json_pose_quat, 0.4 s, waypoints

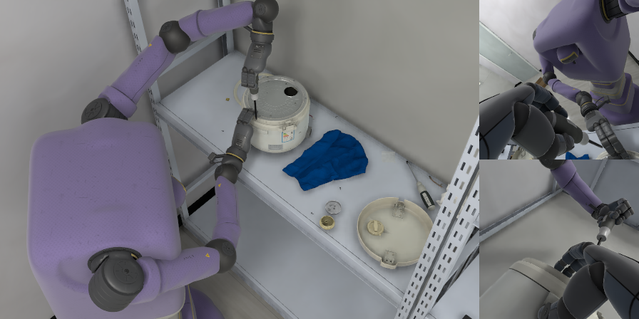R 483 297 144, 60 72 -34, 21 26 94, 53, tips 17 6 106, 26 74 107, 7 74 107. L 492 264 350, 4 4 -100, 50 86 6, 21, tips 16 -20 105, 26 -57 106, 7 -57 106. Camera 282 -862 1445, 8 61 -79, 98 -20 -6
{"right": {"position": [0.483, 0.297, 0.144], "rotation": [0.197, 0.275, 0.769, 0.542], "gripper": 0.053, "thumb": [0.017, 0.006, 0.106], "index": [0.026, 0.074, 0.107], "middle": [0.007, 0.074, 0.107]}, "left": {"position": [0.492, 0.264, 0.350], "rotation": [0.016, 0.261, 0.965, 0.025], "gripper": 0.021, "thumb": [0.016, -0.020, 0.105], "index": [0.026, -0.057, 0.106], "middle": [0.007, -0.057, 0.106]}}

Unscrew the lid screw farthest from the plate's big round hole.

{"right": {"position": [0.481, 0.296, 0.146], "rotation": [0.198, 0.274, 0.769, 0.542], "gripper": 0.038, "thumb": [0.018, 0.035, 0.101], "index": [0.026, 0.054, 0.103], "middle": [0.007, 0.063, 0.106]}, "left": {"position": [0.491, 0.264, 0.356], "rotation": [0.016, 0.261, 0.965, 0.027], "gripper": 0.006, "thumb": [0.020, -0.056, 0.089], "index": [0.026, -0.034, 0.095], "middle": [0.007, -0.044, 0.101]}}
